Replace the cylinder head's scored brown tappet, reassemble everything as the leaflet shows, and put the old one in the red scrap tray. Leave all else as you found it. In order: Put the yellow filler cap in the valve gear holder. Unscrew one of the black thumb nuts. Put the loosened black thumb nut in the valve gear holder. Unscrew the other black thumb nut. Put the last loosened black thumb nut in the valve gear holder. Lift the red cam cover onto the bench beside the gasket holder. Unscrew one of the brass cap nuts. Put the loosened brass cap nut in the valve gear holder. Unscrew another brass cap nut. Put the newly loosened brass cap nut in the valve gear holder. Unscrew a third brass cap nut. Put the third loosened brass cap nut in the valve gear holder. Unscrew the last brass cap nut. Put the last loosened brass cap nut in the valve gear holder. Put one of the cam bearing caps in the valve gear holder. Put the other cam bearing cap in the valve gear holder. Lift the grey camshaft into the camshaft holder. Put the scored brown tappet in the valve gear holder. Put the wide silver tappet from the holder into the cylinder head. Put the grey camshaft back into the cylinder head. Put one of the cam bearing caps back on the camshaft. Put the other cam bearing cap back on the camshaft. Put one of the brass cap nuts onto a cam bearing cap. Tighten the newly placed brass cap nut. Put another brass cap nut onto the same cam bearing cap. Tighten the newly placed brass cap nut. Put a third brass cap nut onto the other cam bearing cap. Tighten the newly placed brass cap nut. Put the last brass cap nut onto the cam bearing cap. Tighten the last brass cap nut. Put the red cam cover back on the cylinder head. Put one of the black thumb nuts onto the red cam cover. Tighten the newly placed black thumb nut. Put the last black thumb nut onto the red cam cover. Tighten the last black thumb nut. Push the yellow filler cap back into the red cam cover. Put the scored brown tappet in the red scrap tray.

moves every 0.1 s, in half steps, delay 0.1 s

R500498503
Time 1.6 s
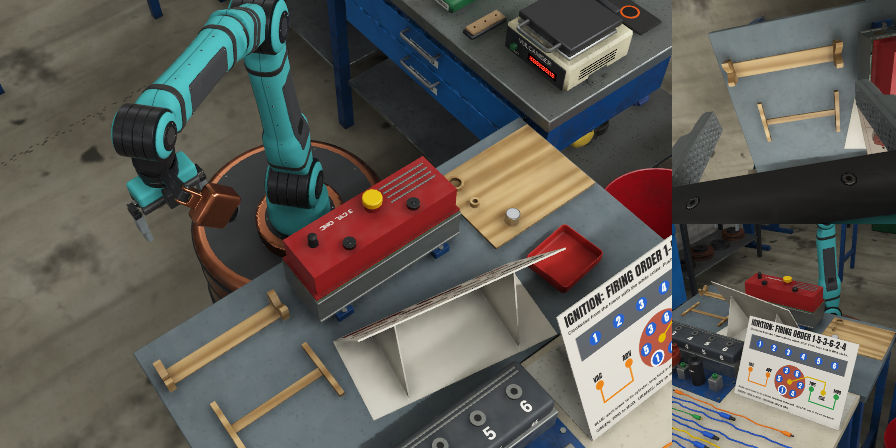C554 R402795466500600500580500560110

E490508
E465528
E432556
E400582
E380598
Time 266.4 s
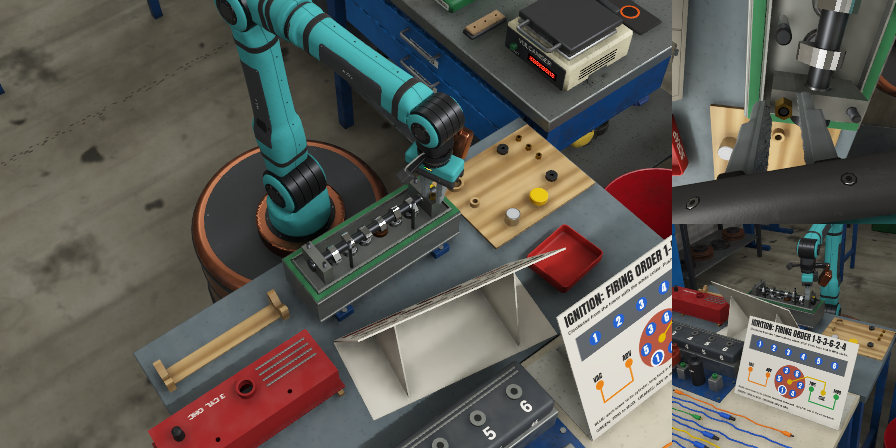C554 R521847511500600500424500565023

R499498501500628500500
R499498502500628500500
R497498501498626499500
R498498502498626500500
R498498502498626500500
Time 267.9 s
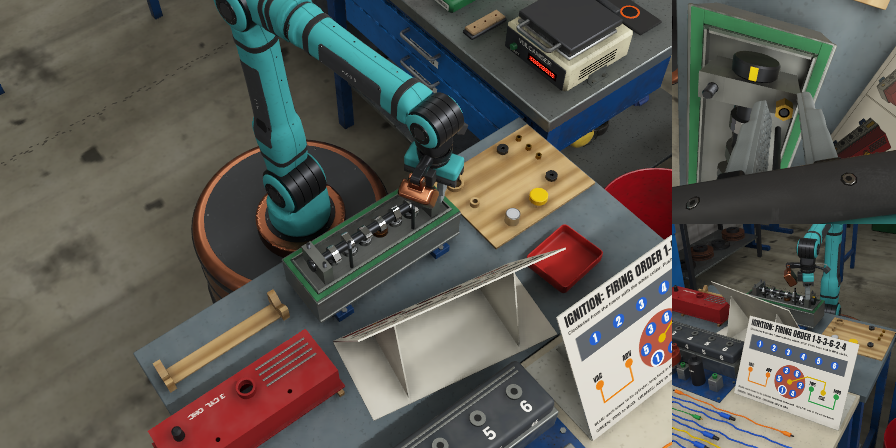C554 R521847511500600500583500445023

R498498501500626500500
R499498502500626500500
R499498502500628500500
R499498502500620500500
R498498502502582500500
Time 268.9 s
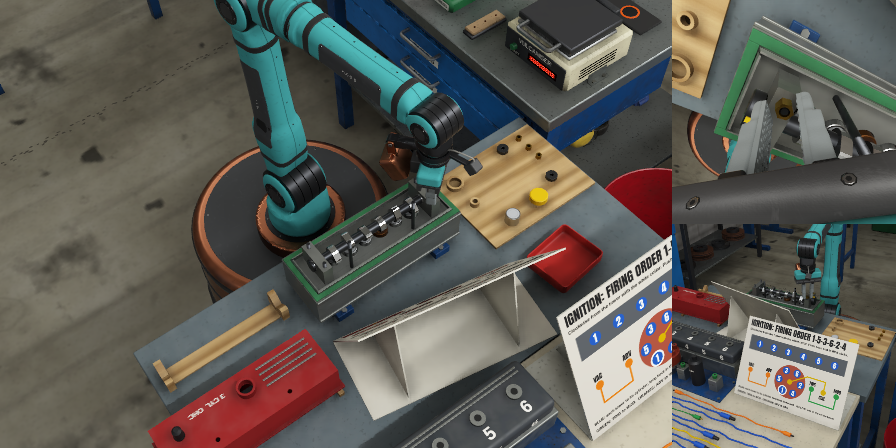C554 R521847511500600500471500404013

hold
R499498502500494500500
R499498502500456500500
R499498502500414500500
R498496502500386500500
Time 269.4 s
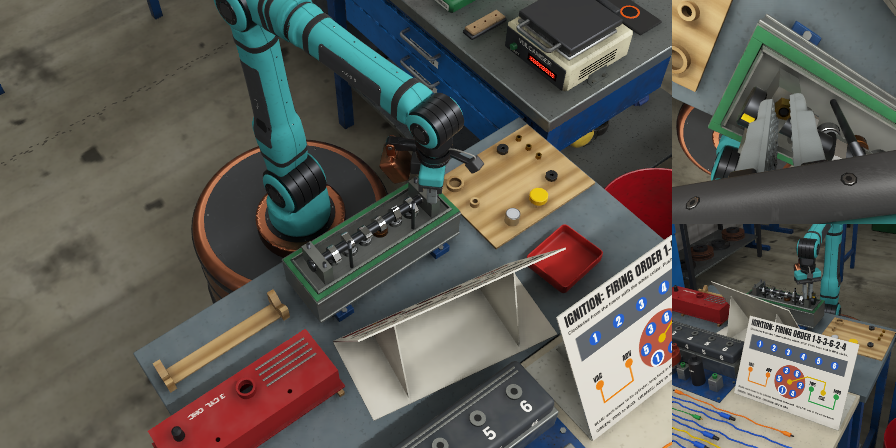C554 R521847511500600500487500401012

R500496502500378500500
R500496502500376500500
R499496502500374500500
R499496502500374500500
R499496501500374500500
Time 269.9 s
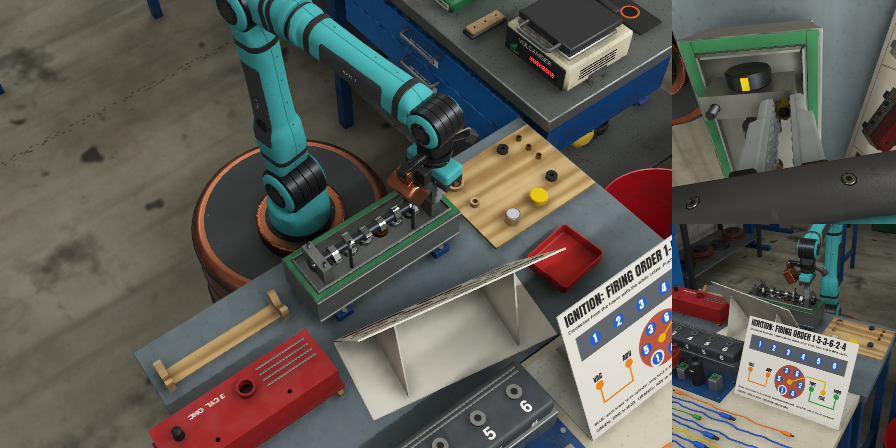C554 R521847511500600500581500441012

R500496503499374498500
R499496503499376498500
R499496502500376500500
R498496502500376500500
R498496502500374500500
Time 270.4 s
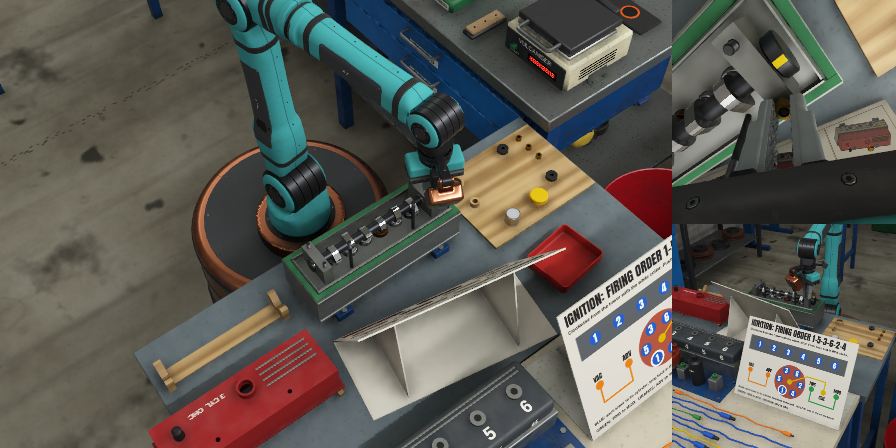C554 R521847511500600500597501526012

R499496502500374500500
R498496503500374500500
R497496503500374500500
R498494501502376499500
R499494503502376499500
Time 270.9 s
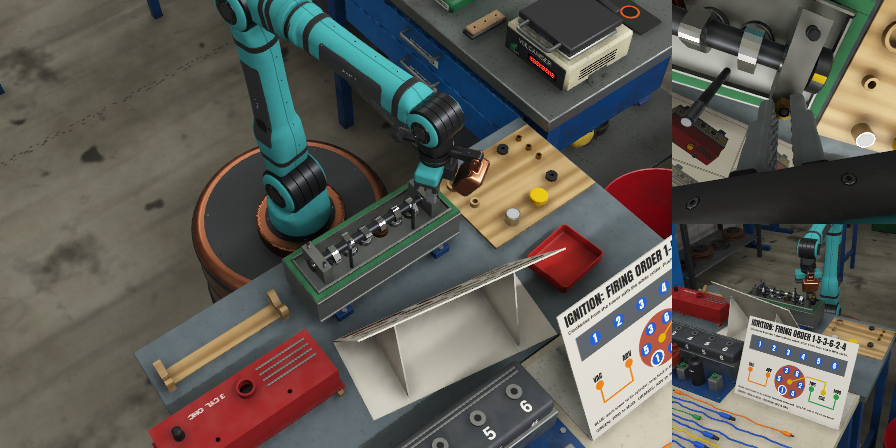C554 R522847511500600499531501595012

R498494502500376500500
R498494502500374500500
R498494502500374500500
R497494501500374500500
R499494502500376500500
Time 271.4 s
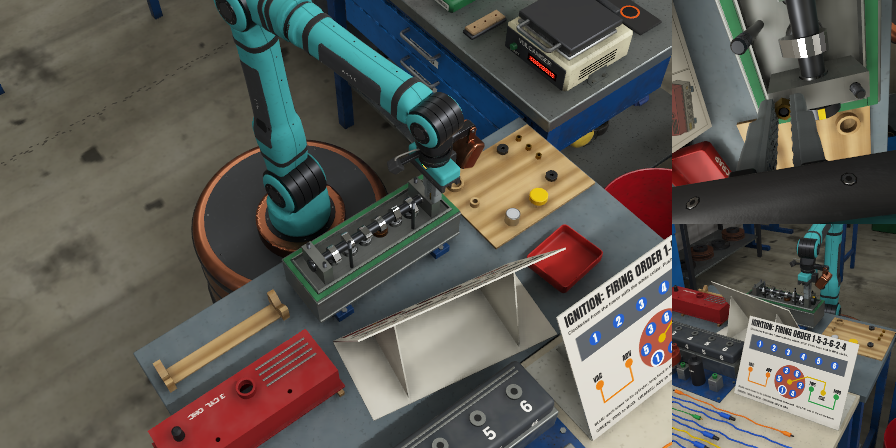C554 R521847511500600500437500578012

R499494501499376501500
R498494501500376500500
R498494501501382502500
R498496502500418502500
hold
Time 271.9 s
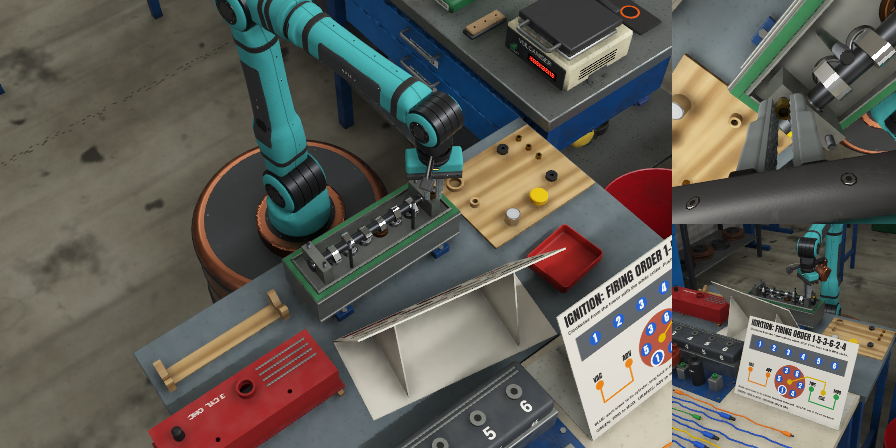C554 R521847511500600500400500493012

R500498502500490500500
hold
hold
R498482502
R498466502500502500500
R500462502500512500500
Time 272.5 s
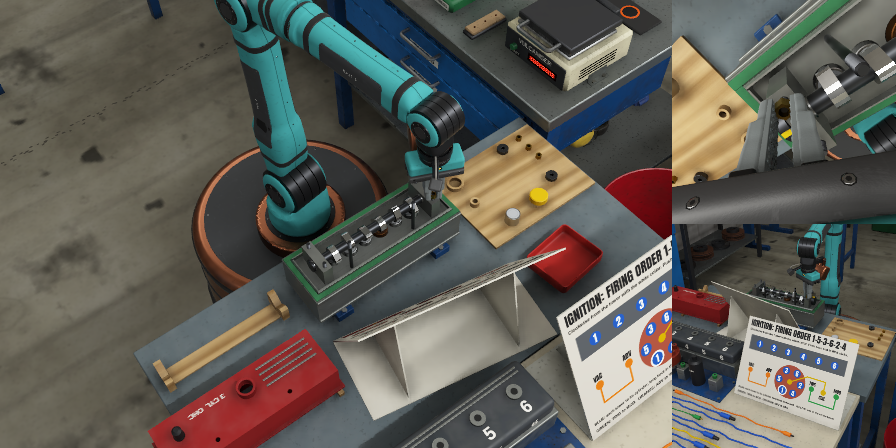C554 R521845511500600500401500484012

R502468502500526500500
R508474503500536500500
R514476505500542500500
R520482509500544500500
R524484511500544500500
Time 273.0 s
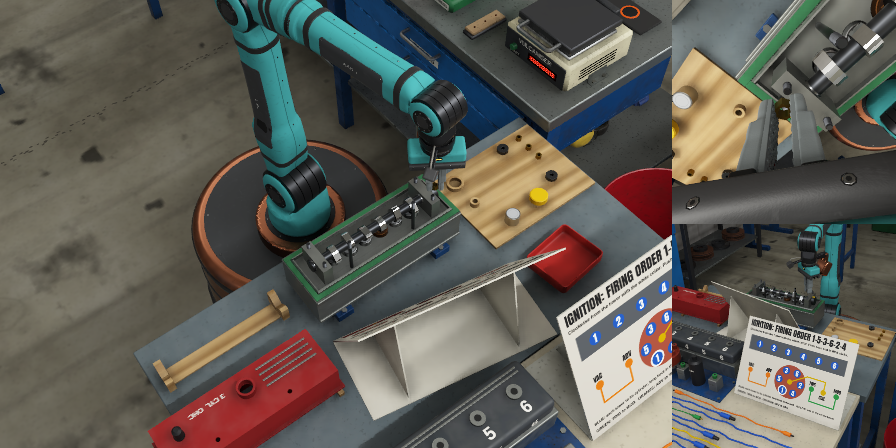C554 R523839512500600500400500507012

R528488513500544498500
R533490514500544498500
R537494517500544498500
R544498517500542500500
R547502519500542500500
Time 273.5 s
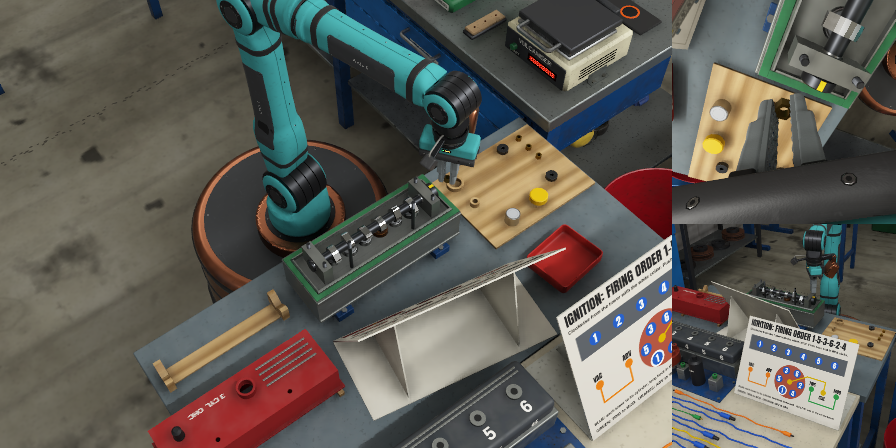C554 R530837514500600500408500538012

R550504520500544500500
R552508521500544500500
R554510522499544498500
R557512524500544497500
R560514524501544499500
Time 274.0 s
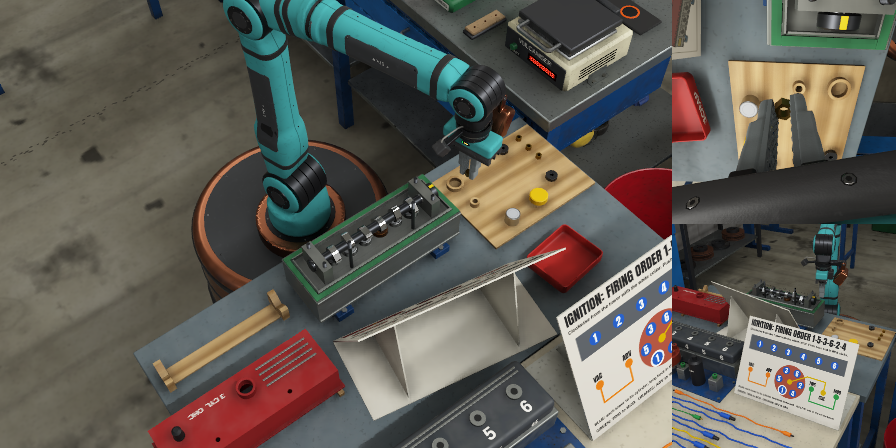C554 R542838519499600500426500568012

R560516524501544499500
R562520522500542500500
R563522525498542499500
R564524525500544500500
R563524526501544498500
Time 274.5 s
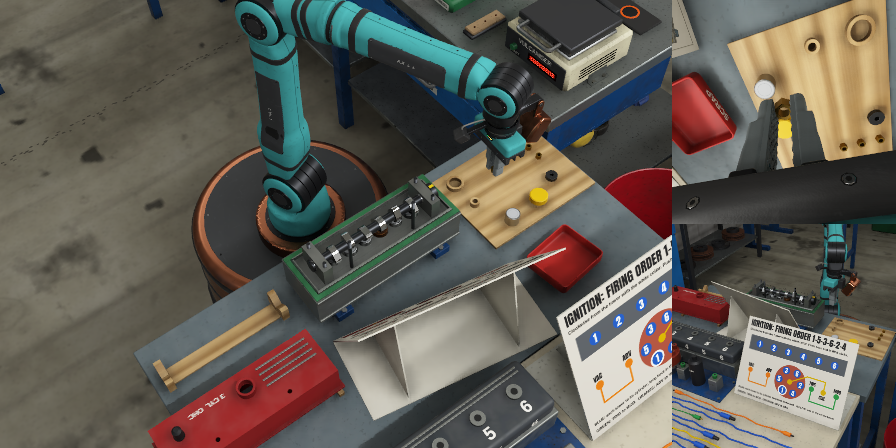C554 R556843524499600500454500589012

R564526523501544498500
R562528524499544497500
R560530523500544500500
R558530524500544500500
R560532524500542498500
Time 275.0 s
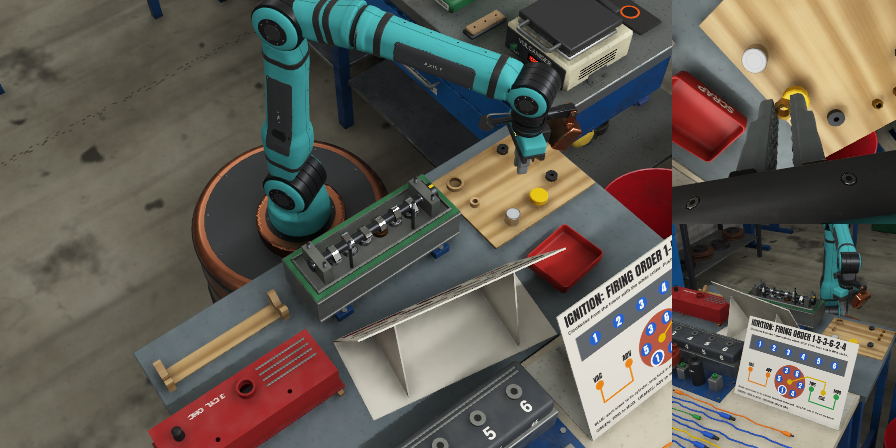C554 R571850529500600500488500599012

R557532523500544498500
R552532521500544498500
R550532520500544500500
R548532519500544500500
R545534518500544500500
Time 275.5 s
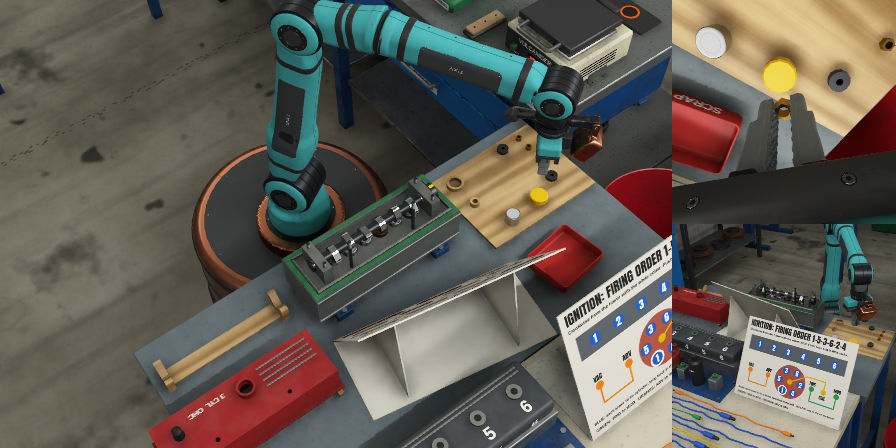C554 R584858534500600500523500597012

R542534514499544498500
R537534513499542498500
R533534513499542498500
R527532512500544500500
R523532509500544500500
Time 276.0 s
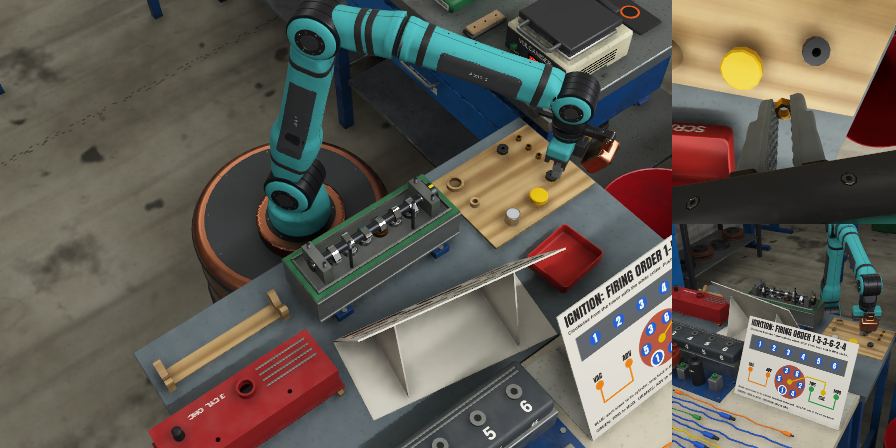C554 R594866538500600500554500584012

R516532508500544500500
R511530506500540497500
R506524503500534497500
R502518501500524500500
hold
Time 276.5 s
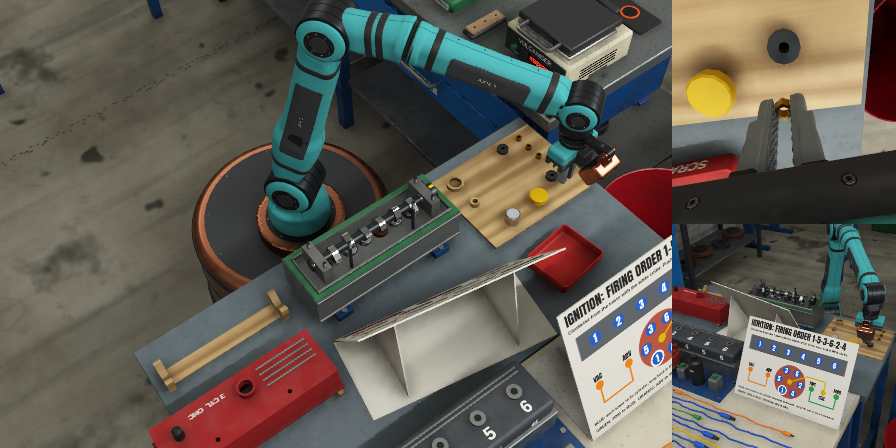C554 R598874539500600500580500560012

R497502500500504500500
R497498500
hold
hold
R497510500
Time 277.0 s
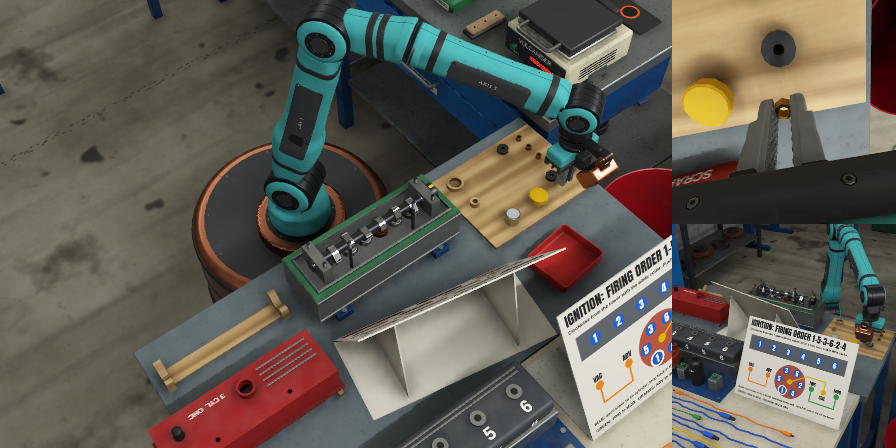C554 R599875539500600500582500557012

R497524500
R497534500
R497534500
R497526500
R497518500
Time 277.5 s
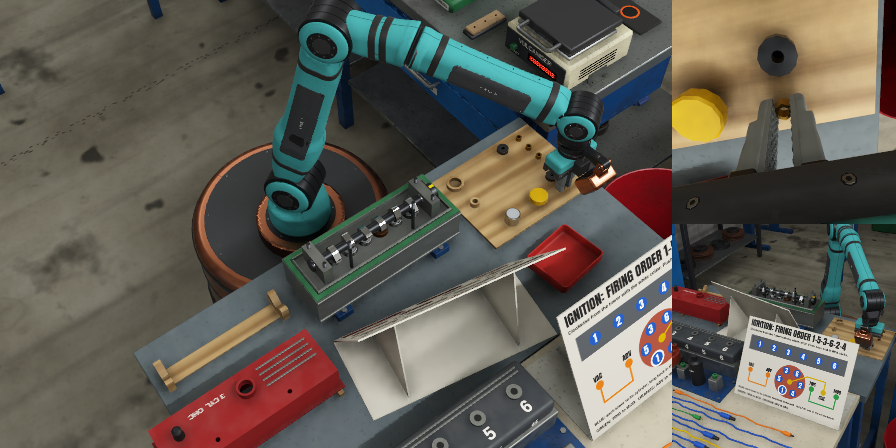C554 R598882539500600500582500557012

R497508500
hold
hold
R497498500
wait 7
R497496500500500500514
R497496500500500500512
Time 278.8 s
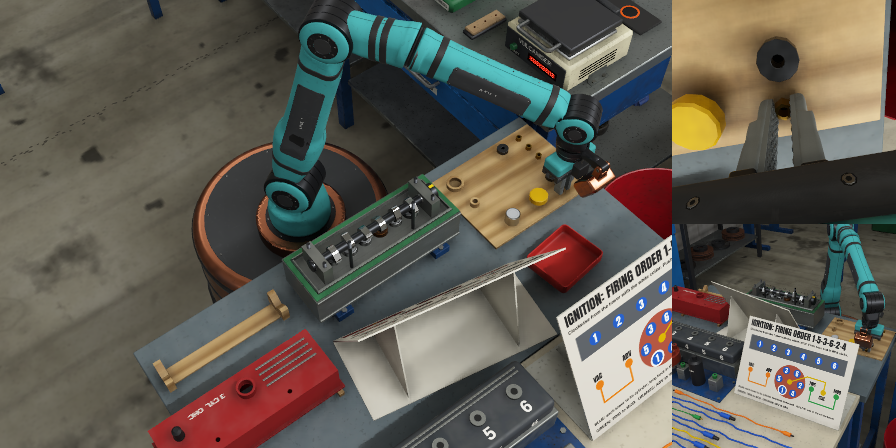C554 R598883539500600500582500557016

hold
hold
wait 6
R496482499500504500500
R496468499500508500500
R490452498500518500500
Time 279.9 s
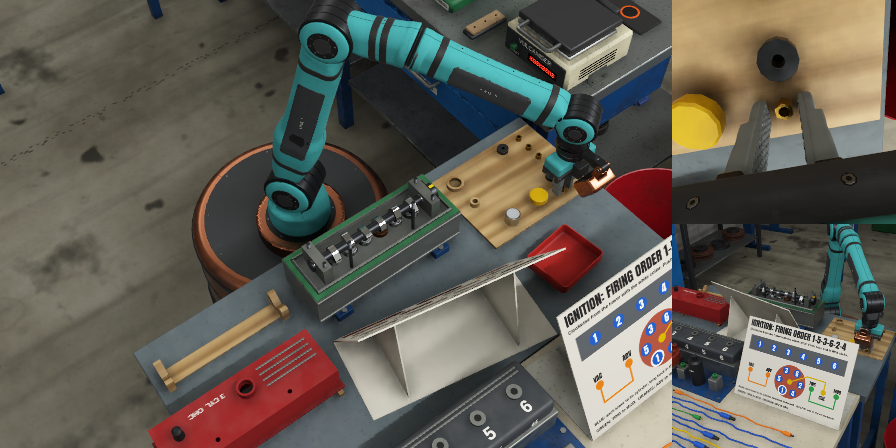C554 R598883539500600500582500557024

R479446496500530500500
R465440492500540500500
R450434488500544500500
R435430483500544500500
R422430479500544500500
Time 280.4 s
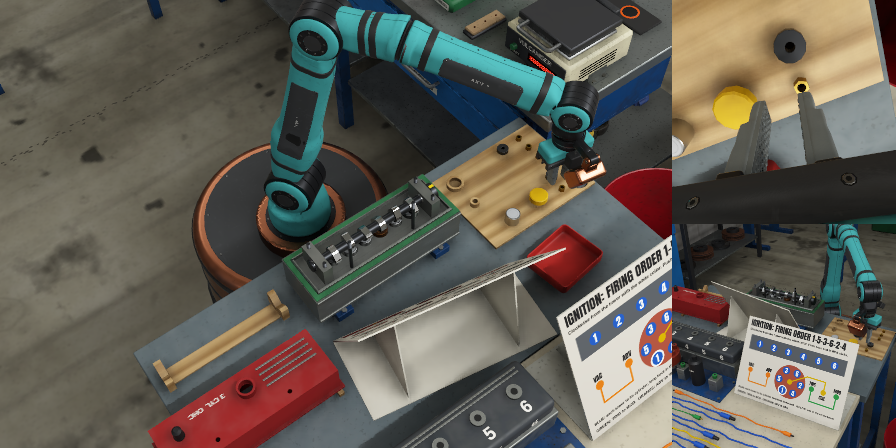C554 R593871538500600500593500536024

R411430477500544500500
R401432475500544500540
R395434473500542500540
R390438472500542502540
R388440472500542502536
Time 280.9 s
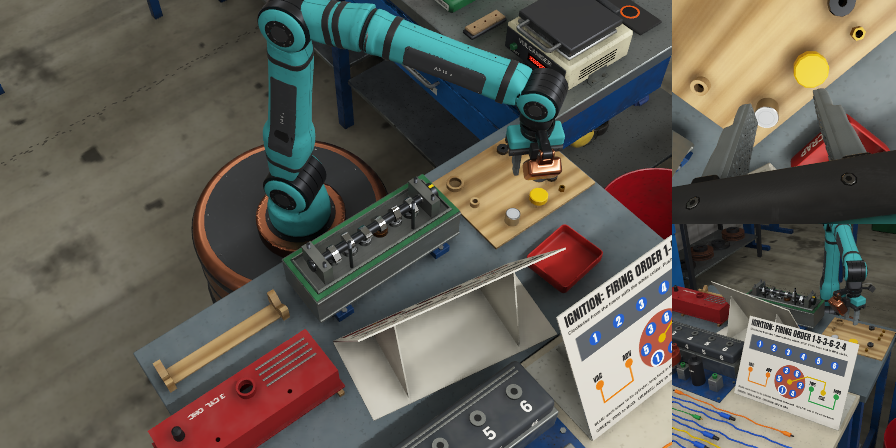C554 R573855532501600500600499502058

R386444471498542502500
R384448469498542500500
R385454471498542500500
R387458471500542502500
R392464473501542502500
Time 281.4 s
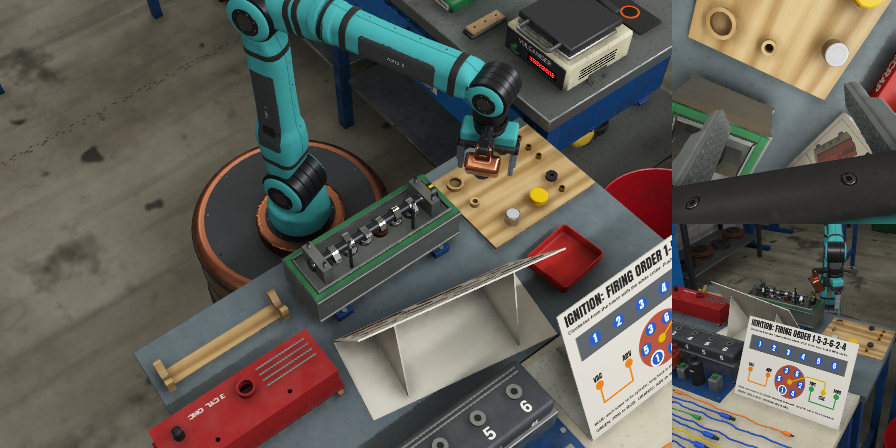C554 R548843525501600500595499468094

R399474474501544502500
R406482477498544501500
R418492478498544501500
R430502482498542501500
R446514487500542503500
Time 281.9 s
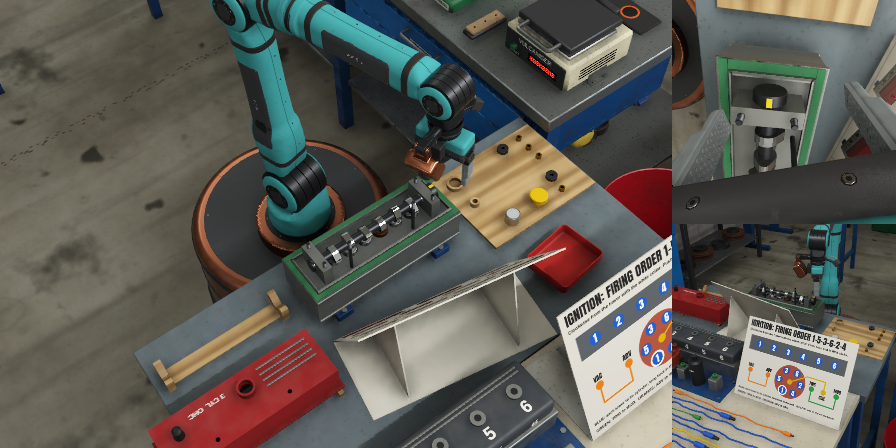C554 R526838520501600500578499438094

R459522491500540503500
R476526493500534500500
R487524497500524500500
R494514501
hold
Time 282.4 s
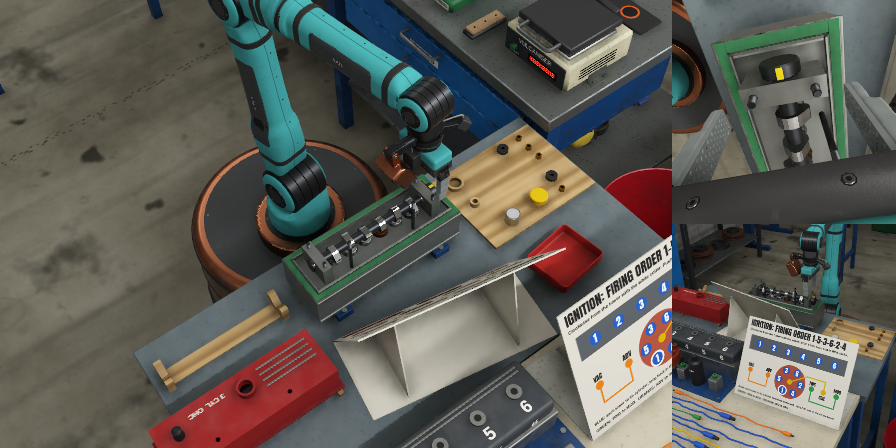C554 R517843517500600500557500418094

R499500502
hold
hold
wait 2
R501498503
hold
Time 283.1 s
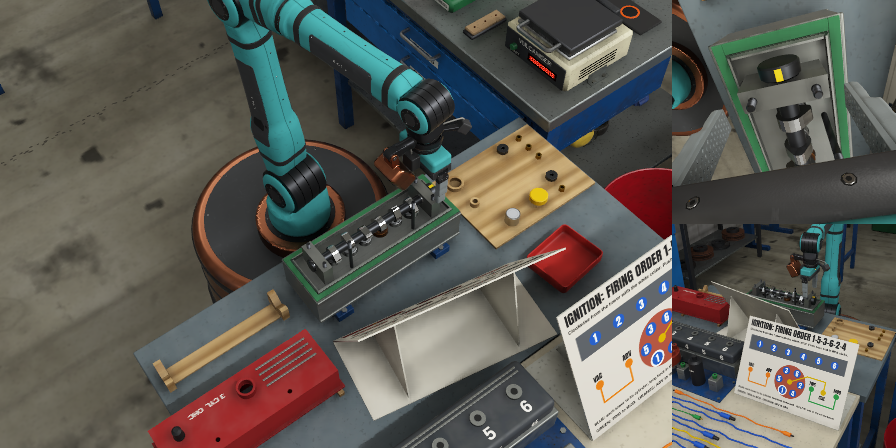C554 R517844517500600500556500417094

hold
hold
R496512502
R496526502
R499538502
R500540500
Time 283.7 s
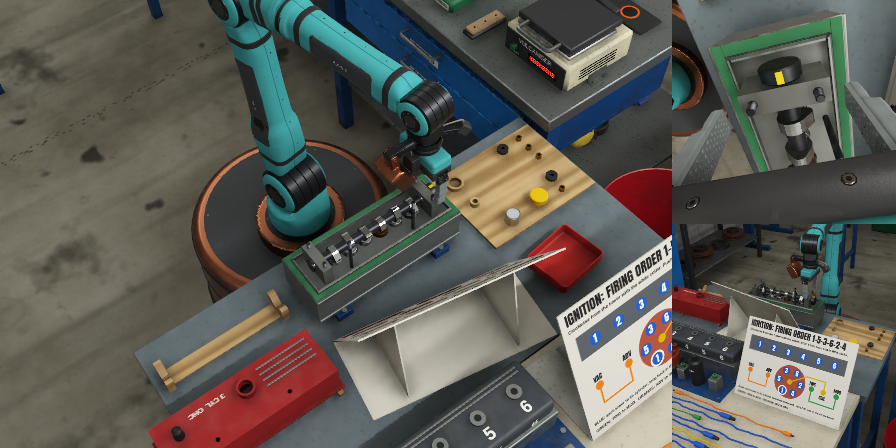C554 R517846517500600500556500417094

R499532502
R499520502
hold
R499502502
hold
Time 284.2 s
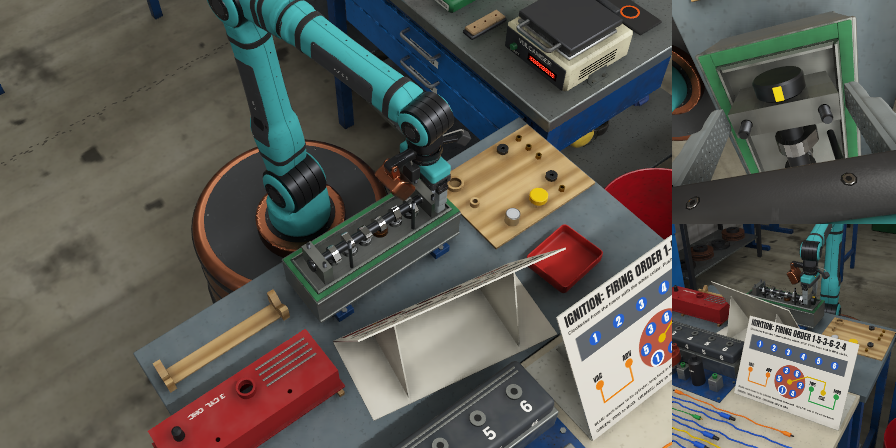C554 R517853517500600500556500417094

R497498501500500500460
R499498502500500500460
R499498502500500500460
R499498502500500500490
R499498502500500500490
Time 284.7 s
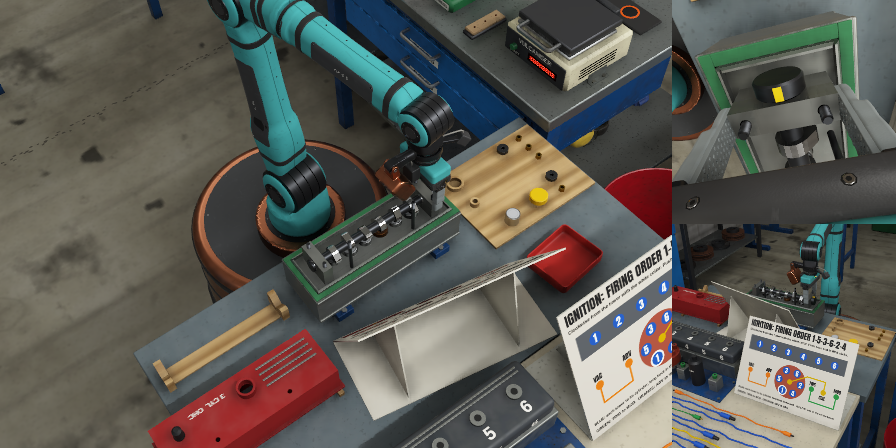C554 R517853517500600500556500417079

R499498502500500500490
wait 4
R499482502
R499464502
R499446502
R499442502
R505444506
R517452514
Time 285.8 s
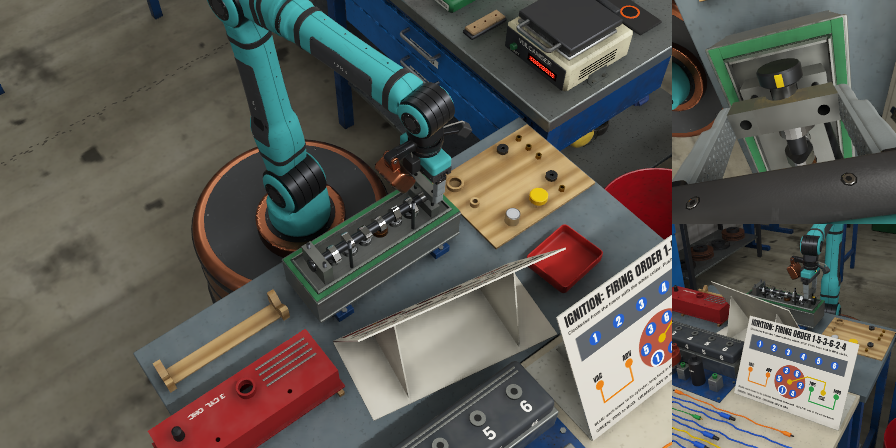C554 R517844517500600500556500417079

R543476529
R565502544
R581532555
R588548560
R588562560
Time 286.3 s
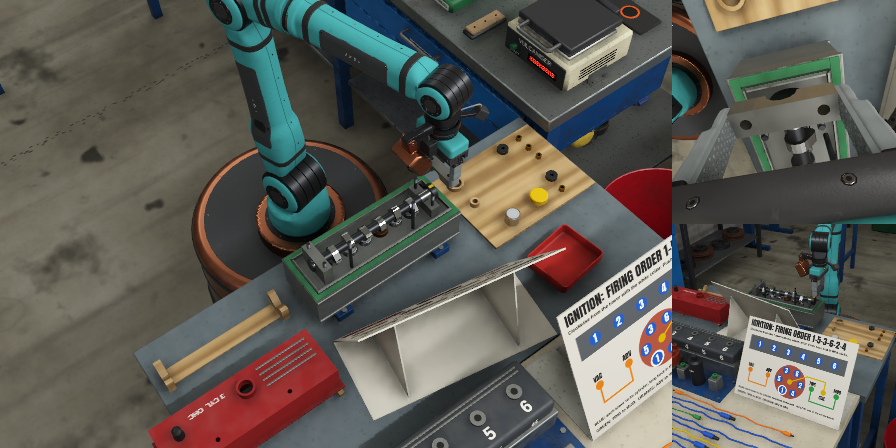C554 R528842524499600500556500417079

R586568558
R581574555
R579582551
R571588548
R561590542
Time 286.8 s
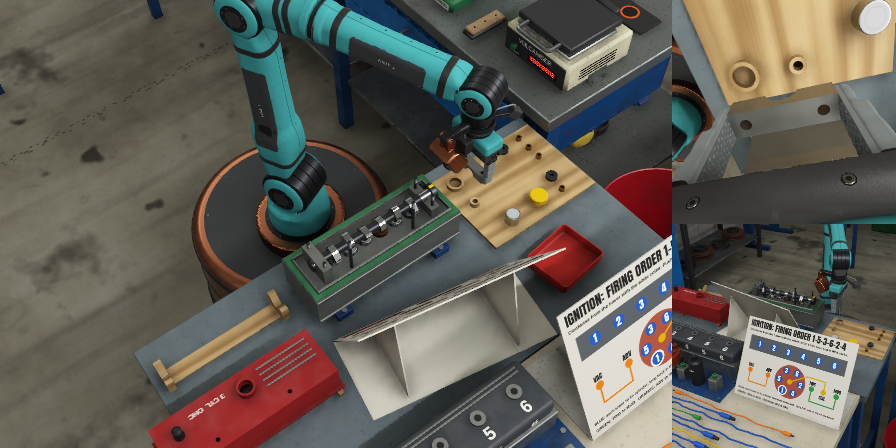C554 R547858537499600500556500417079

R540578530
R522560517
R507534507
hold
hold
